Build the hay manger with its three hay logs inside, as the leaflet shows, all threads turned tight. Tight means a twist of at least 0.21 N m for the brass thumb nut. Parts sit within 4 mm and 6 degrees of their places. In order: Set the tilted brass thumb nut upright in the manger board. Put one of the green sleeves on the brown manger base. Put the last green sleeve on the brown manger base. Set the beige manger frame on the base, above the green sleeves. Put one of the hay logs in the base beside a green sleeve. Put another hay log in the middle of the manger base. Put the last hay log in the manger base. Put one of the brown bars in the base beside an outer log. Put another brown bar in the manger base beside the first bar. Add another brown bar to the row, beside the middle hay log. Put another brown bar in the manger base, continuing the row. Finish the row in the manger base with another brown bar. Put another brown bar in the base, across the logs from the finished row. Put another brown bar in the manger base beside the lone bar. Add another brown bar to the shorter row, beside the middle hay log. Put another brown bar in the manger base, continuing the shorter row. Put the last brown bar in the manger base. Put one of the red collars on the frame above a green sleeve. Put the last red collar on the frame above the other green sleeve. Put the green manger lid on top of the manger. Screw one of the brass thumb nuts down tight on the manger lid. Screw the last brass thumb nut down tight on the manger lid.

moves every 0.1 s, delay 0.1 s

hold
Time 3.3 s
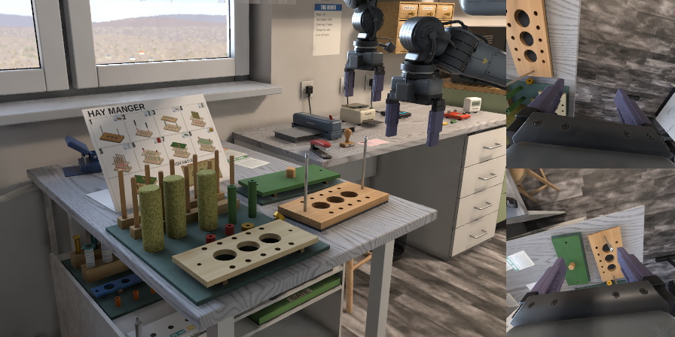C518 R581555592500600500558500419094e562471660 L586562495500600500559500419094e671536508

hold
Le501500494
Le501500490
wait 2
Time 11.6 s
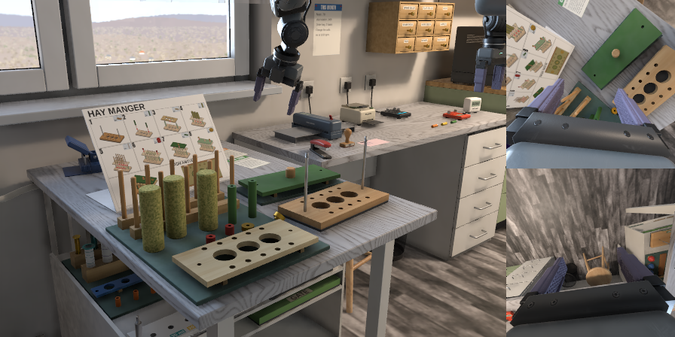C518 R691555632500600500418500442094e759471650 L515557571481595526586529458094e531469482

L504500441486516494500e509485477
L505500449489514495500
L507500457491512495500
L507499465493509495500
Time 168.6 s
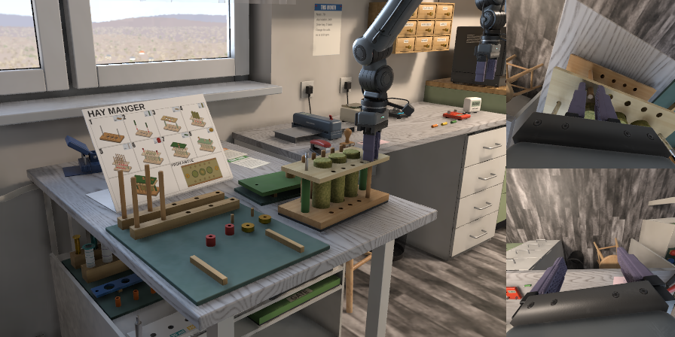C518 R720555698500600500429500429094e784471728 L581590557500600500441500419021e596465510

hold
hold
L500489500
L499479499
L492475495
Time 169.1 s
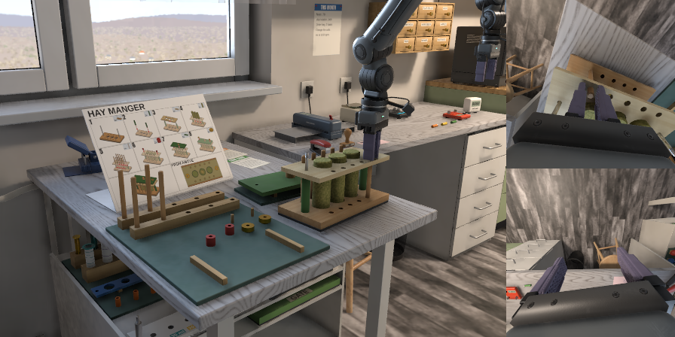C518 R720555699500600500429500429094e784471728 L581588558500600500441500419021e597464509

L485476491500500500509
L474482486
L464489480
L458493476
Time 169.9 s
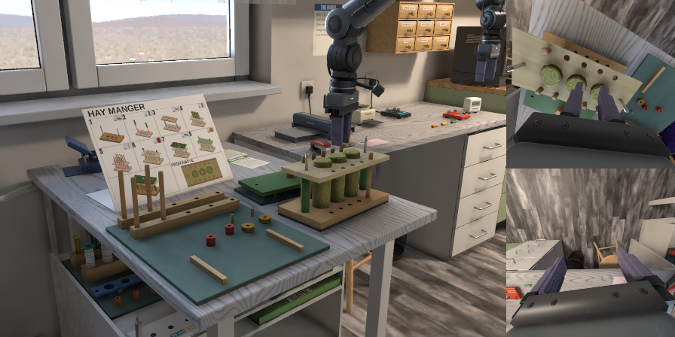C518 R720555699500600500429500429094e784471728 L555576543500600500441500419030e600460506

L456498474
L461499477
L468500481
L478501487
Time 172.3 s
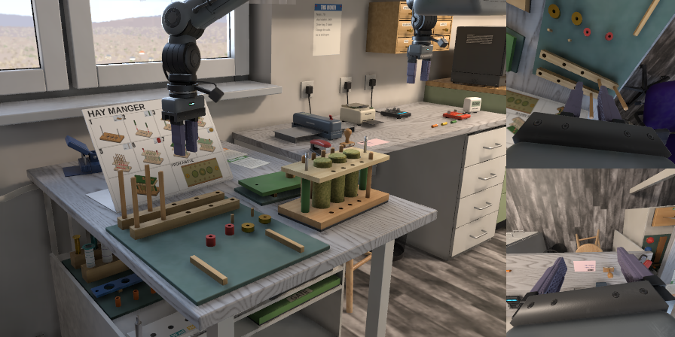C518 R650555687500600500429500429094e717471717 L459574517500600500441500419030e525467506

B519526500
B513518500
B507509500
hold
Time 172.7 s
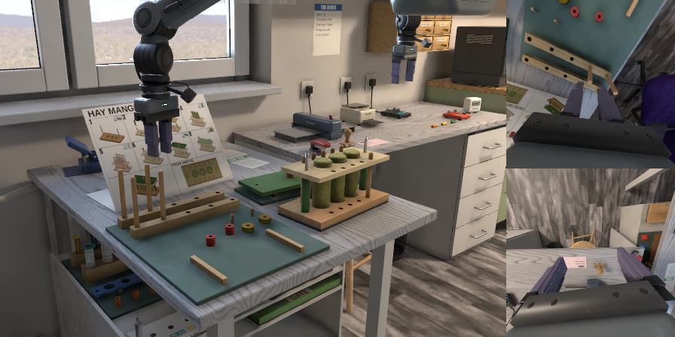C518 R637555685500600500429500429094e702471714 L446574514500600500441500419030e510467504

hold
hold
hold
hold
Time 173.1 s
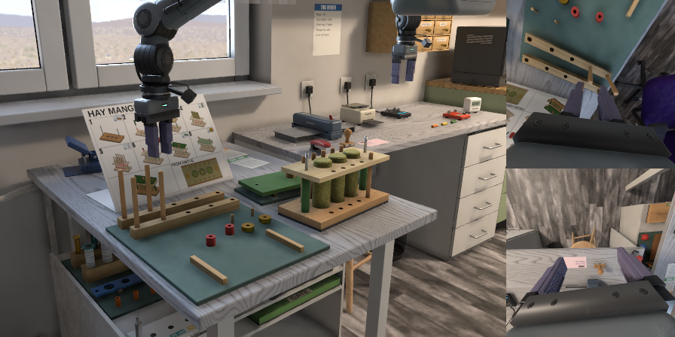C518 R638555685500600500429500429094e702471714 L446575515500600500441500419030e509467504

hold
L500501500
L500506500
L500512501
L500513502
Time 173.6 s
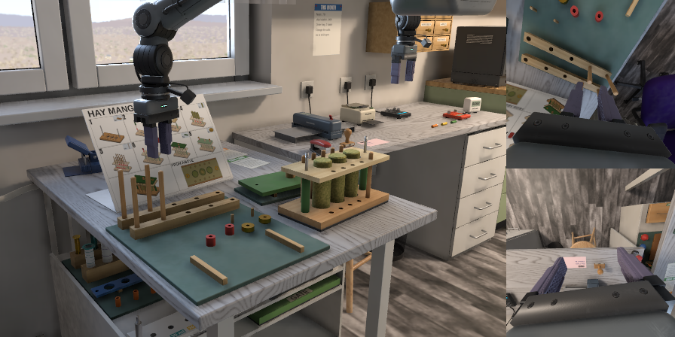C518 R638555685500600500429500429094e702471714 L446576514500600500441500419030e509468504

L501510501
L500505500
hold
hold
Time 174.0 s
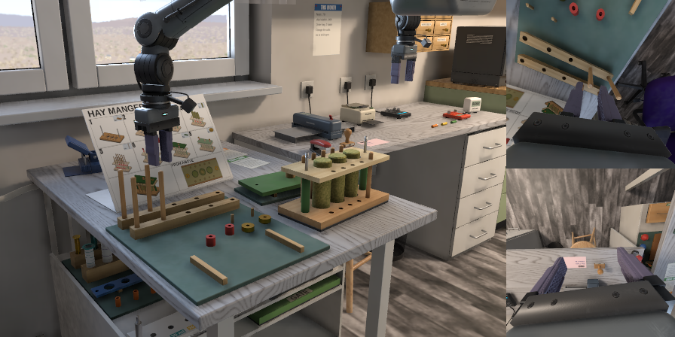C518 R638555685500600500429500429094e702471714 L446580515500600500441500419030e508470506

hold
hold
L500507500
L500514500
L500517501
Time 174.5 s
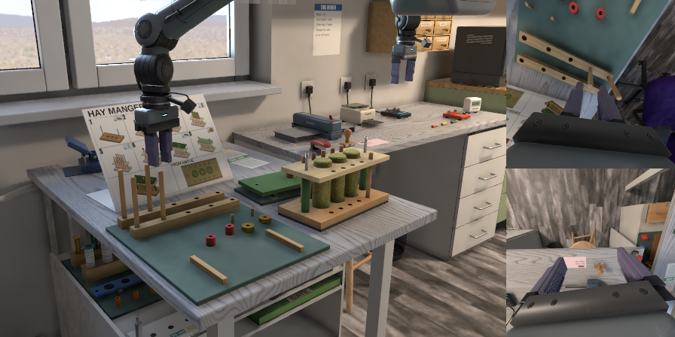C518 R638555685500600500429500429094e702471714 L446581515500600500441500419030e508470507

L499517500
L500514500
L500509500
L500505500
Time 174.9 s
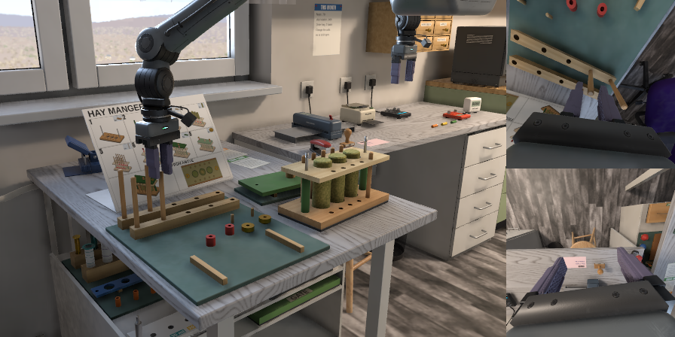C518 R638555685500600500429500429094e702471714 L446588515500600500441500419030e507475510

hold
hold
L500499500500500500470
hold
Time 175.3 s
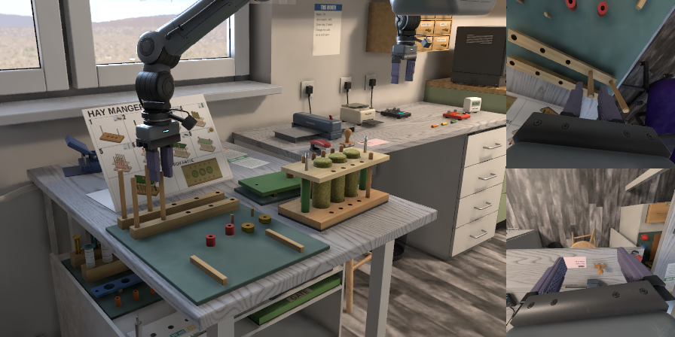C518 R638555685500600500429500429094e702471714 L446590515500600500441500419030e507475511

hold
hold
hold
hold
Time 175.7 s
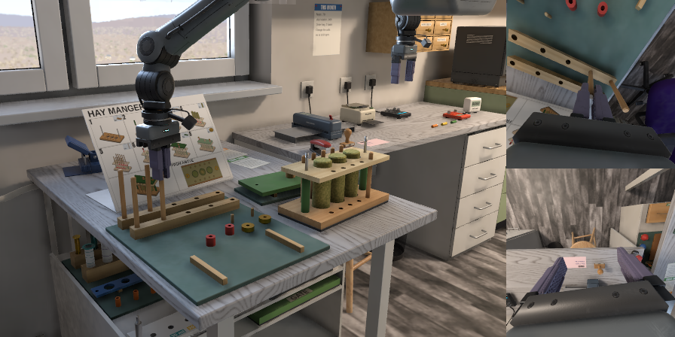C518 R638555685500600500429500429094e702471714 L446589515500600500441500419011e507475511

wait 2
L500490500
L500479500
L501466500
L506457501
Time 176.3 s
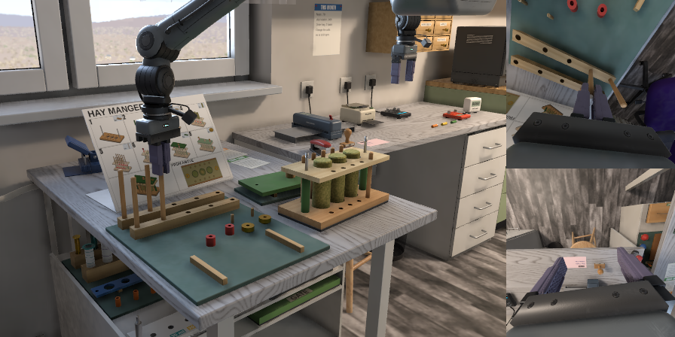C518 R638555685500600500429500429094e702471714 L446585515500600500441500419011e507473508

L515457504
L525462506500501499500
L534469509500503499500
L541474511500505500500
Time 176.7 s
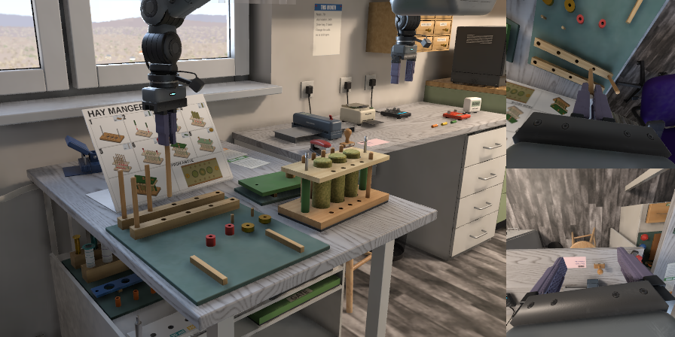C518 R638555685500600500429500429094e702471714 L452567517500600499441499419011e514462497

L544477511501505500500
L545477511501505499500e528486476
L544477512500504499500
L544478512500504499500
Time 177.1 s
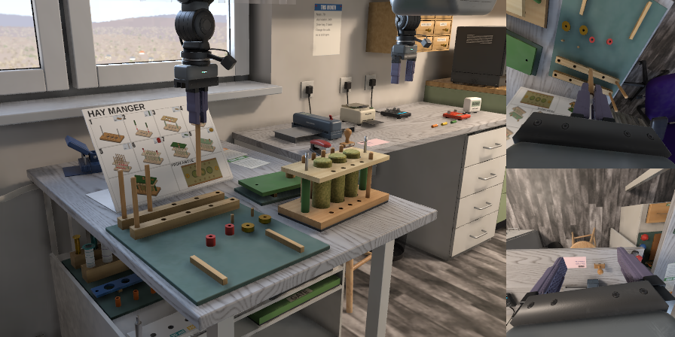C518 R638555685500600500429500429094e702471714 L471556521499600500435499424011e526454485

L544478511500504499500
L542478511501504499500
L537482510501504499500e519487492
L530486508500503499500e514486495
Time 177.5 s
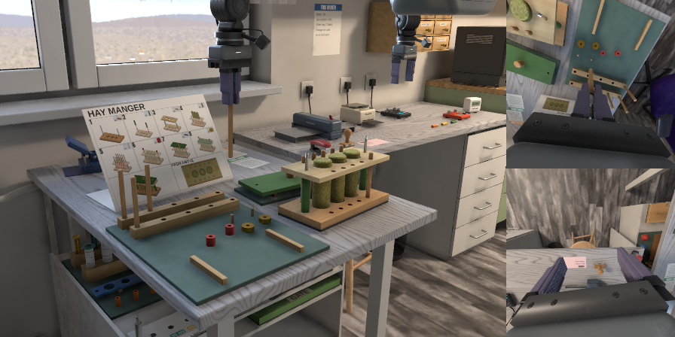C518 R638555685500600500429500429094e702471714 L490545525499600500431499428011e538448477

L521490506e509489497
L513493504500501499500e506493497
L506497502e502495499
hold
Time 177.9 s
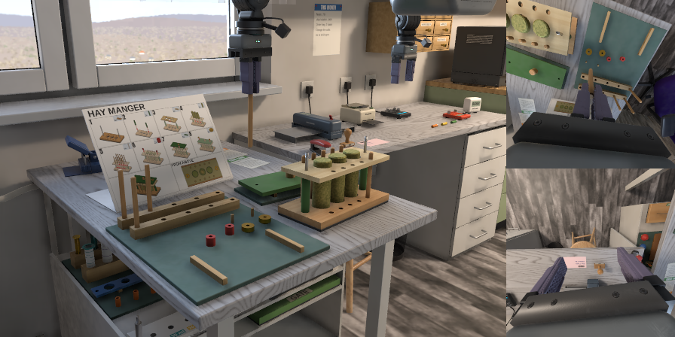C518 R638555685500600500429500429094e702471714 L499541528500600499429499430011e542444475

L500500500
hold
B500499500
B498494502
B496484506
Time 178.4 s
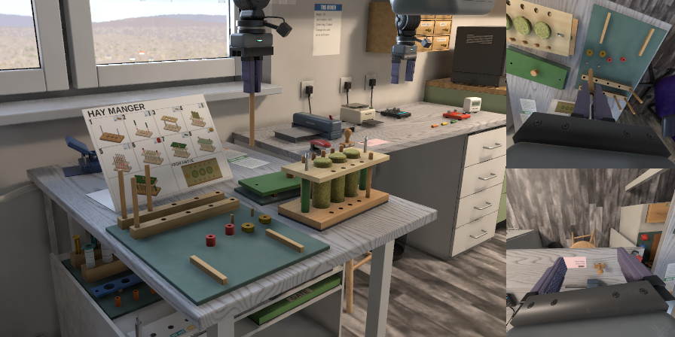C518 R638555685500600500429500429094e702471714 L500540528500600499428500430011e542443476

B493472510
B491461513
B489452516
B487446518
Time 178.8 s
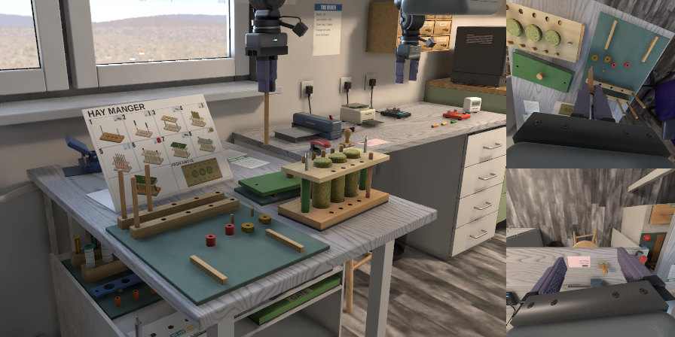C518 R645555691500600500431500427094e708471722 L512540530500600499430500428011e555443479

B486441520
B485438521
B485438521
B486440521
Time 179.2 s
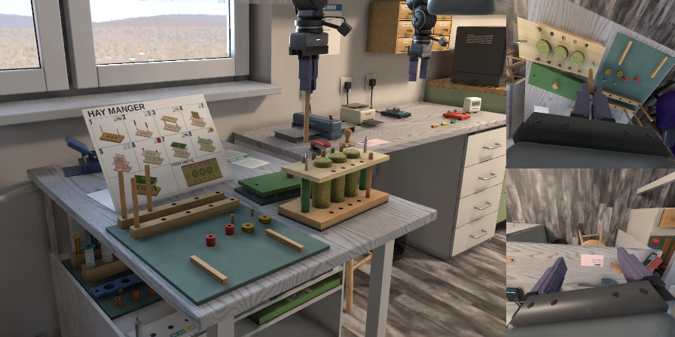C518 R661555706500600500436500423094e722471741 L538540538500600499435500424011e584443489

B487444520
B488450517
B490457514
B492466511
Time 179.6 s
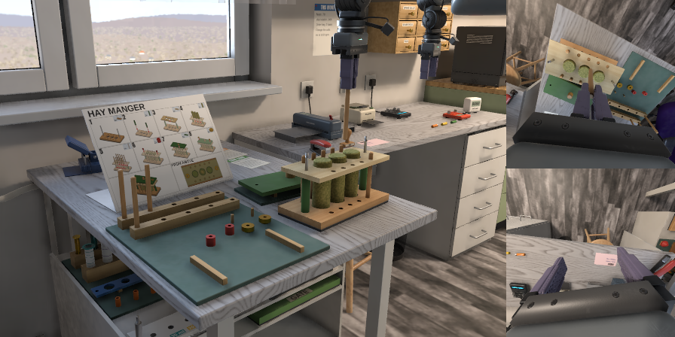C518 R676555722500600500441500420094e734471760 L563541546500600500439500421011e612443500

B495478508
B498489504
hold
hold
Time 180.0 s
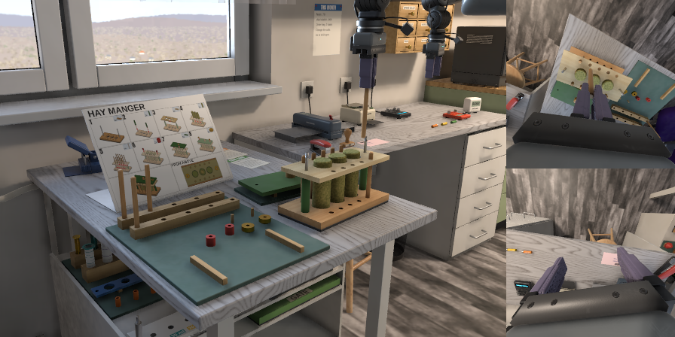C518 R682555729500600500443500418094e739471769 L573541551500600500441500419011e623443506

hold
hold
hold
hold
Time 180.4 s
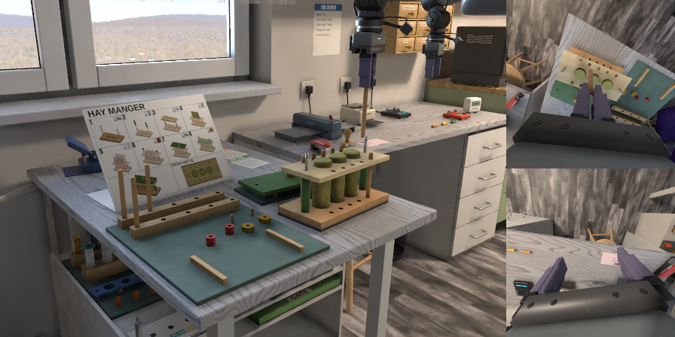C518 R681555729500600500443500418094e739471768 L573540550501600499441500419011e623443506

L500501500
L501508500
L501516500
L501521500
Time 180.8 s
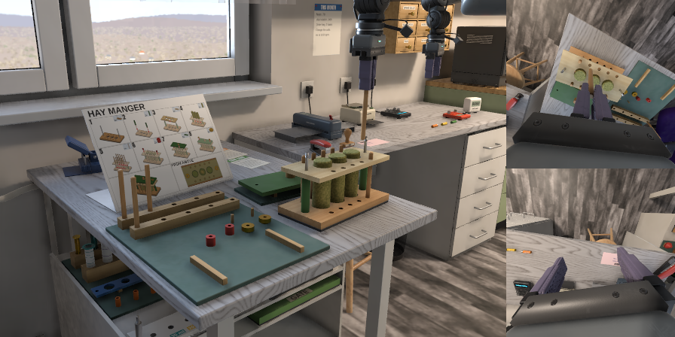C518 R681555729500600500443500418094e739471768 L573543550501600500441500419011e623443506

L501522500
L501518500
L501513501
L500506500
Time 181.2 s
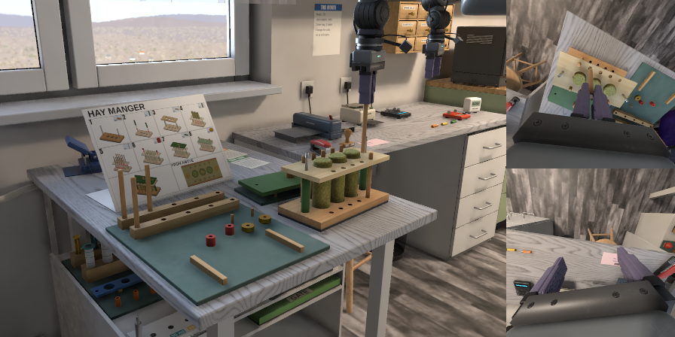C518 R681555729500600500443500418094e739471768 L574551550501600499441500419011e619445507

hold
L500500500
hold
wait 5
L500506500
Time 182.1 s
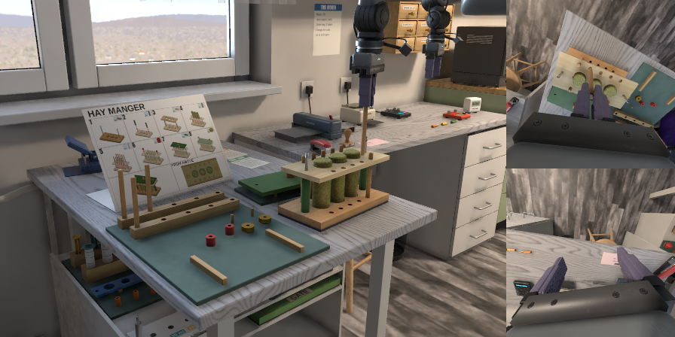C518 R681555729500600500443500418094e739471769 L574553551501600499441500419011e619445507

L501512500
L501511500
L500508500
L500507500
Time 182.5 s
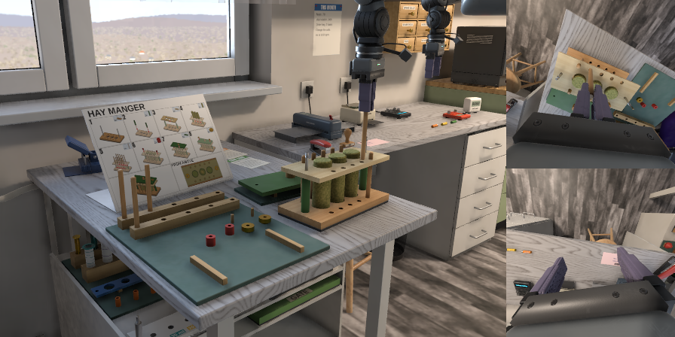C518 R681555729500600500443500418094e739471769 L574556551501600500441500419011e617446508

L500508500
L500513500
L500520500
L500528500
